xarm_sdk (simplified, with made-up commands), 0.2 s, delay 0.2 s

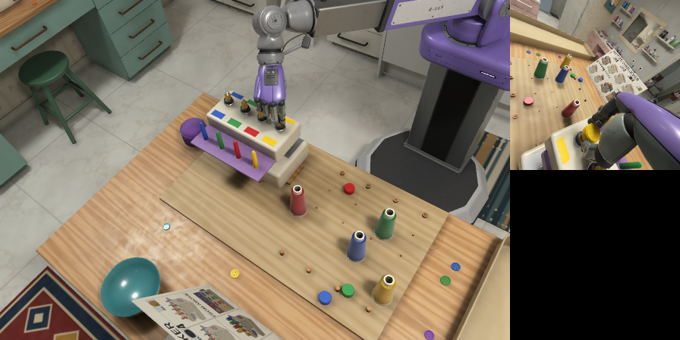R 702 -225 257, 0 0 -100, 80 60 0, 28, tips 15 23 122, 24 65 123, 7 67 123, -8 31 78, -19 32 70. Base. Camera 1230 266 1037, -37 -45 -81, -65 75 -11
arm.set_servo_cartesian([702.3, -224.8, 257.1, -180.0, 0.2, 127.0])
arm.set_gripper_position(255)
arm.move_thumb(15.1, 23.1, 122.3)
arm.move_index(23.6, 65.2, 123.2)
arm.move_middle(6.6, 66.9, 123.4)
arm.move_ring(-8.4, 31.1, 78.2)
arm.move_little(-18.6, 32.2, 70.4)
base.move(0.0, 0.0, 0.0)

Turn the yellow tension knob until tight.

arm.set_servo_cartesian([702.3, -225.2, 257.3, -179.7, -0.1, 83.7])
arm.set_gripper_position(90)
arm.move_thumb(16.0, 37.3, 118.2)
arm.move_index(22.8, 59.6, 121.2)
arm.move_middle(6.3, 57.8, 120.4)
arm.move_ring(-8.4, 30.1, 74.1)
arm.move_little(-16.6, 31.2, 66.4)
base.move(0.0, 0.2, 0.0)
